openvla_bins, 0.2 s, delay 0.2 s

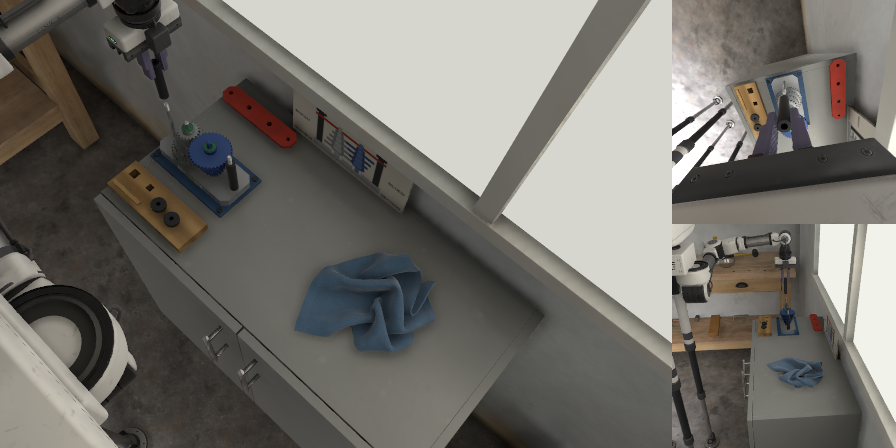R -308 -268 1037, -7 44 90, 67 -65 37, 17. Base. Camera 1081, 7 -44 -90

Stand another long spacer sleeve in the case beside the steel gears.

128 129 131 128 128 128 0 128 128 128
